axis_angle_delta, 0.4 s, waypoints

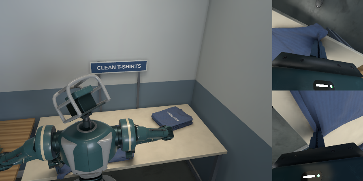R 314 -293 833, 26 -22 -94, 95 -11 29, 3. L 276 239 814, 1 0 -100, -26 96 -1, 4. Base. Camera -872 -56 2045, 87 -19 -46, -19 -98 3

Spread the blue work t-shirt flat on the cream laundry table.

right position: 0.0 0.0 0.2; rotation: -0.87 -0.41 0.27 0.1; gripper: 0.3
left position: 0.0 0.1 0.2; rotation: 0.98 0.16 0.16 0.4; gripper: 0.5
base: 0.0 0.0 0.0
